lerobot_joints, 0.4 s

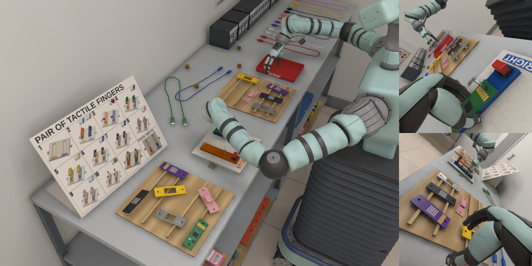R joints 56 64 -37 101 120 -81 -8, 511 -200 933, -1 1 -100, 31 95 1, 58, tips 12 6 105, 18 76 105, 3 76 105. L joints 51 61 -34 87 132 -94 -35, 513 255 881, 1 -1 -100, 0 100 -1, 33, tips 13 -17 105, 18 -62 106, 3 -62 105. Torso joints 212. Base. Camera 87 1226 1847, 36 -64 -68, -86 -50 1
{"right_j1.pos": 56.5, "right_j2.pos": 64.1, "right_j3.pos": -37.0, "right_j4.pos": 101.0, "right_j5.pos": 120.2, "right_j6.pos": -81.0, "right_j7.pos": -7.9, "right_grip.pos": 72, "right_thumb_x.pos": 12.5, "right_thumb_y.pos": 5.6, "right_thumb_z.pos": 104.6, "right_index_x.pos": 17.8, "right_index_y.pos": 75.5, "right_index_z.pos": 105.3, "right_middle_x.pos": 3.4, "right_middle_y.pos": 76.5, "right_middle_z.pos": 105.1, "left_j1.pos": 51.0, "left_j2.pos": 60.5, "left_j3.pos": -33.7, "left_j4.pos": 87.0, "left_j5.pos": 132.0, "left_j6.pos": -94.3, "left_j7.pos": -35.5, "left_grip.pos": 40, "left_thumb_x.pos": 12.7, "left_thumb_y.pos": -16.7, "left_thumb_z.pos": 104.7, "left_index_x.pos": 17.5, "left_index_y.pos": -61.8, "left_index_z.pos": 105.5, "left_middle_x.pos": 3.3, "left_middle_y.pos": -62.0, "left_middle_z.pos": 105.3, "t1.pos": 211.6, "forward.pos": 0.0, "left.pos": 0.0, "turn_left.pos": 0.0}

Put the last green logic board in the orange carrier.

{"right_j1.pos": 68.9, "right_j2.pos": 44.4, "right_j3.pos": -41.4, "right_j4.pos": 69.5, "right_j5.pos": 126.6, "right_j6.pos": -93.5, "right_j7.pos": -29.3, "right_grip.pos": 50, "right_thumb_x.pos": 12.9, "right_thumb_y.pos": 15.8, "right_thumb_z.pos": 104.1, "right_index_x.pos": 17.7, "right_index_y.pos": 65.1, "right_index_z.pos": 105.2, "right_middle_x.pos": 3.5, "right_middle_y.pos": 67.9, "right_middle_z.pos": 105.0, "left_j1.pos": 51.3, "left_j2.pos": 64.2, "left_j3.pos": -32.1, "left_j4.pos": 90.0, "left_j5.pos": 133.8, "left_j6.pos": -93.3, "left_j7.pos": -31.8, "left_grip.pos": 70, "left_thumb_x.pos": 12.6, "left_thumb_y.pos": -2.4, "left_thumb_z.pos": 104.8, "left_index_x.pos": 17.5, "left_index_y.pos": -76.3, "left_index_z.pos": 105.5, "left_middle_x.pos": 3.3, "left_middle_y.pos": -76.4, "left_middle_z.pos": 105.4, "t1.pos": 211.7, "forward.pos": -0.1, "left.pos": -0.2, "turn_left.pos": 0.0}
